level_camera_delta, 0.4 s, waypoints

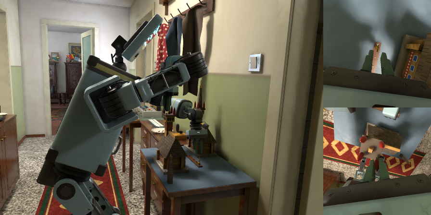R 34 204 1257, 0 100 0, 73 0 -68, 11. L 216 441 1269, 10 94 -32, -96 0 -29, 20. Base. Camera 517, 0 16 99, 100 -3 0

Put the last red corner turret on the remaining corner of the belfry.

R500503501500500500489 L500502499500500500500 B500500500
